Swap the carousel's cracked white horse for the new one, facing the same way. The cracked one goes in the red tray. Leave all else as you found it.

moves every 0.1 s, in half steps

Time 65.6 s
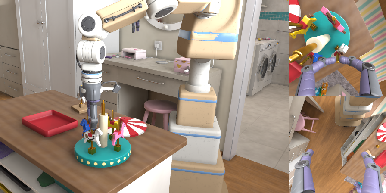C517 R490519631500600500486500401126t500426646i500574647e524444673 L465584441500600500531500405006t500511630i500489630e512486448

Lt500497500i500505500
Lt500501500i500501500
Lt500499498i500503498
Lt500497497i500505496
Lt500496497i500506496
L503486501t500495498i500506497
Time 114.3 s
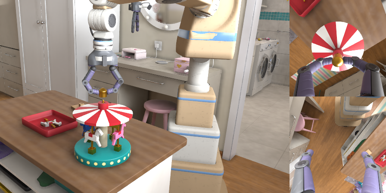C517 R490519632500600500486500401126t500426646i500574647e524443673 L471562456500600501593499538020t500519629i500482629e520477442

L503496501500436500500
L503496503500470500500
L502496504500490500500
L501496502500496500500
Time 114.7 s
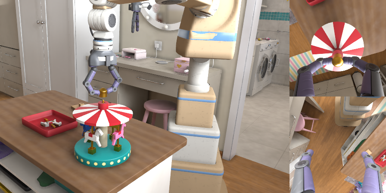C517 R490519632500600500486500401126t500426646i500574647e524443673 L471562456500600501582499558020t500519629i500482629e520478442

L503496501
hold
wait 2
L503502501498500501500
L504508500
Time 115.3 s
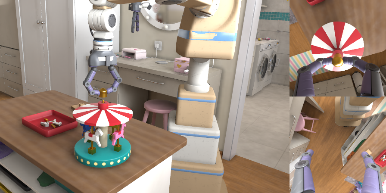C517 R490519632500600500486500401126t500426646i500574647e524443673 L471562456500600500581500558020t500519629i500482629e520478442

L504510500499498503500
L504510500
L503512501
L503510501
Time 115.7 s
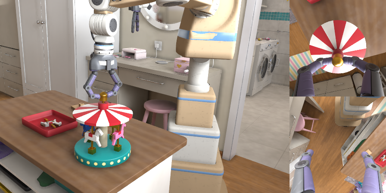C517 R490519632500600500486500401126t500426646i500574647e524443673 L471566455499600500581501559020t500519629i500482629e520479442

L503504501
L502500504500508500500
L503500503500546500500e492492508
L504500505500588500500
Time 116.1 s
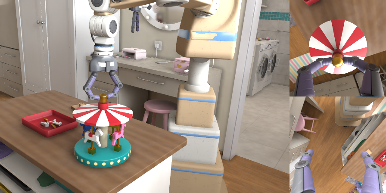C517 R490519632500600500486500401126t500426646i500574647e524443673 L471566455499600500588501548020t500518629i500481629e520479442

L504500505500610500500
L504500505500614500500
L505500507498612501500
L505500507498614501500e495494504
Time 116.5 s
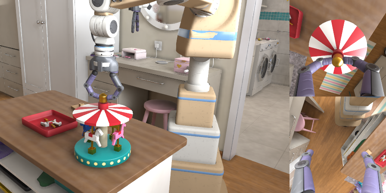C517 R490519632500600500486500401126t500426646i500574647e524443674 L472566455499600500595501469020t500519629i500481629e520478442

L507500506499612498500e493488505
L507500506499612498500
L507500506500612500500
L509500505500612500500
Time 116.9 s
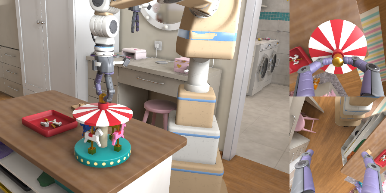C517 R490519632500600500485500401126t500426646i500574647e524443674 L472566455499600500542500409020t500519629i500482629e520476442

L508500503498614501500
L508500503497612499500
L508500503499612498500e493488505
L507500501500612500500
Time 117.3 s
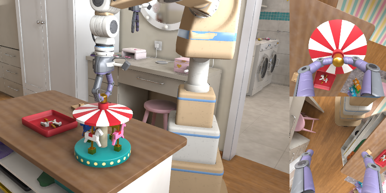C517 R490519632500600500485500401126t500426646i500574647e524443674 L472566455499600500462500408020t500520629i500483629e520475442

L507500501500614500500e496506502
L507500501498614501500
L506500499498612501500
L504500500499614498500
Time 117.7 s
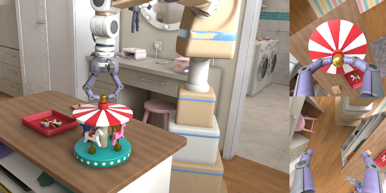C517 R490519632500600500486500401126t500426646i500574647e524443674 L472566455499600500406499466020t500520629i500483629e521476442

L504500500499614498500
L504500500500614500500
L504500500498614501500
L503500501498614501500
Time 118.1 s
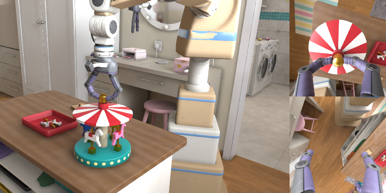C517 R490519632500600500486500401126t500426646i500574647e524443673 L471566454499600500412499547020t500520629i500482629e520475442

L503500501500612500500
L503500503500612500500
L503500503498614501500
L503500503497604499500
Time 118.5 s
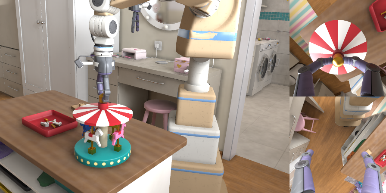C517 R490519632500600500486500401126t500426646i500574647e524443673 L471566455499600500475500597020t500519629i500482629e520475442

L503500503499566498500
L503500503500526500500
L503500503500506500500
hold
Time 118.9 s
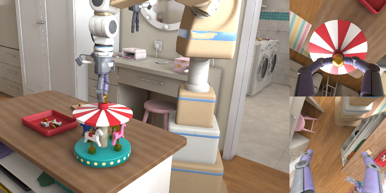C517 R490519632500600500486500401126t500426646i500574647e524443673 L471566455499600500503500600020t500519629i500482629e519474443

Lt500489495i500517491
L504500500500498500500t500496499i500507498
Lt500501500i500499500
L503500503500496500500t500503500i500497500
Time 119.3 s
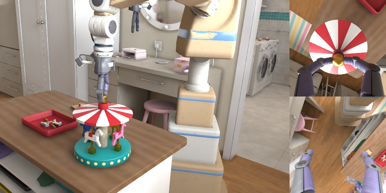C517 R490519632500600500486500401126t500426646i500574647e524443673 L471566455499600500503500600021t500520629i500482629e519474443

L503500503500488500500t500505500i500495500
L503494503500452500500t500507502i500493501
L506488504500412500500t500504501
L507490506500394500500
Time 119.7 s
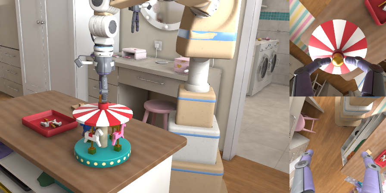C517 R490519632500600500486500401126t500426646i500574647e524443673 L471566455500600500468500595035t500527630i500475630e519475442

L503494503500390500500
L503496501500390500500
L503496501500390500500
L503496503500388500500e496502502
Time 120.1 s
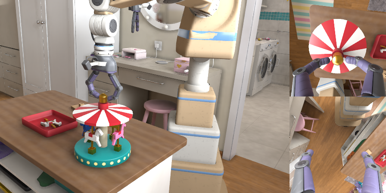C517 R490519632500600500486500401126t500426646i500574647e524443673 L472566455500600500414500551036t500527630i500474630e520477442

L503496503500390500500
L501496502500388500500
L503498501500392500500
L503498501500388500500e495500504
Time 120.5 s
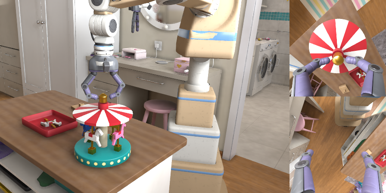C517 R490519632500600500486500401126t500426646i500574647e524443673 L472566455500600500408500461036t500527630i500474630e520478442

L503496501500390500500
L503494503500390500500
L503496503500388500500
L503498501500392500500
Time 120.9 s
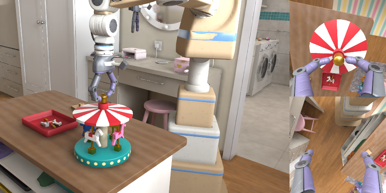C517 R490519632500600500486500401126t500426646i500574647e524443673 L472566455500600500465500406036t500527630i500474630e520479442

L503498501500388500500
L503496501500388500500e496498502
L503496501500388500500
L502496504501390502500
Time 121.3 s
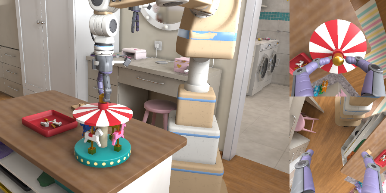C517 R490519632500600500486500401126t500426646i500574647e524443673 L472566455500600500535500406036t500527630i500474630e520479442

L503496503500388500500e496502502
L503496501500388500500e495494504
L503496501500390500500
L503496501500390500500
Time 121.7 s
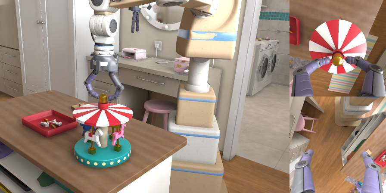C517 R490519632500600500485500401126t500426646i500574647e524444673 L472566455500600500596500473036t500527630i500474630e520479442

L503496501500390500500
L503496501501392502500
L503498501501398502500
L503496501500436500500e495496504
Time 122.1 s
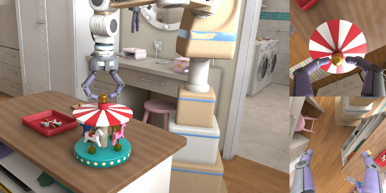C517 R490519632500600500486500401126t500426646i500574647e524443673 L472566455499600500587500550036t500527630i500474630e521481441

L503496503500476500500
L502496504
hold
Lt500492500i500506500
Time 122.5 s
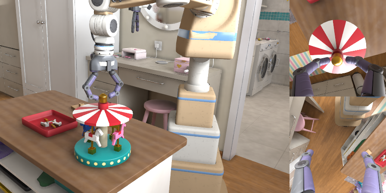C517 R490519632500600500486500401126t500426646i500574647e524443673 L472566455500600500581500559036t500527630i500474630e520480441

Lt500488500i500512500
hold
Lt500499499i500504498
Lt500495495i500512492
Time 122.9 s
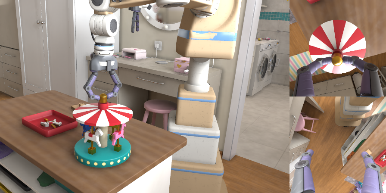C517 R490519632500600500486500401126t500426646i500574647e524443673 L472566455499600500581500559023t500519630i500479631e520480441

Lt500489491i500521486
L503496503500508500500t500487492
L503498503498546501500t500485492i500523487
L503498501498588501500t500486493
